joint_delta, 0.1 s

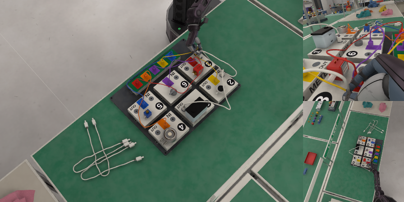R joints 34 35 97 55 4 -39 11, 295 -759 78, 70 -26 -66, -34 -94 1, 0, tips 14 33 104, 15 47 104, 6 37 53, -8 35 48, -18 34 44. Torso joints 735. Base. Camera 593 -1690 1486, -25 37 -90, 88 47 -5

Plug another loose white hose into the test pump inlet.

R498502502480496509500500t501520491i503481491m500500500r499501499l500500500
